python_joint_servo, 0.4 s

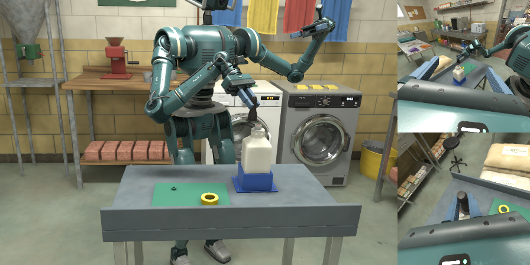R joints 38 27 -36 125 15 -94 -139, 523 -145 311, 80 6 -60, 8 -100 1, 21. L joints 27 56 22 112 -47 83 -47, 360 272 540, 22 -96 -14, -94 -17 -29, 110. Torso joints 467. Base. Camera 1321 -881 567, -79 52 -32, 54 84 1
right.servo_j([0.668, 0.479, -0.621, 2.182, 0.262, -1.644, -2.430])
right.gripper.move(0.021)
left.servo_j([0.474, 0.983, 0.384, 1.953, -0.813, 1.457, -0.821])
left.gripper.move(0.110)
torso.move(0.467)
base.move(0.000, 0.000, 0.000)

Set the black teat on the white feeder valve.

right.servo_j([0.680, 0.433, -0.682, 2.140, 0.229, -1.609, -2.423])
right.gripper.move(0.020)
